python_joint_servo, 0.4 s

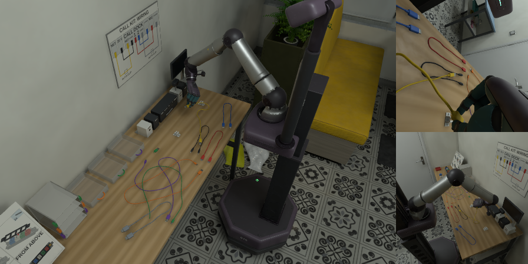R joints 20 57 10 76 -155 -82 -6, 533 1 950, 22 45 -86, -88 47 2, 2, tips 15 35 124, 16 58 126, 6 45 62, -10 43 56, -22 42 51. Torso joints 765. Base. Camera -140 1181 2112, 32 -62 -72, -88 -47 0
arm.servo_j([0.353, 0.994, 0.173, 1.331, -2.697, -1.435, -0.108])
arm.gripper.move(0.002)
arm.move_thumb(0.015, 0.035, 0.124)
arm.move_index(0.016, 0.058, 0.126)
arm.move_middle(0.006, 0.045, 0.062)
arm.move_ring(-0.010, 0.043, 0.056)
arm.move_little(-0.022, 0.042, 0.051)
torso.move(0.765)
base.move(0.000, 0.000, 0.000)

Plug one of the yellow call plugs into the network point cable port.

arm.servo_j([0.097, 1.144, -0.025, 1.130, -2.702, -1.598, -0.325])
arm.gripper.move(0.000)
arm.move_thumb(0.017, 0.051, 0.118)
arm.move_index(0.019, 0.041, 0.119)
arm.move_ring(-0.011, 0.043, 0.055)
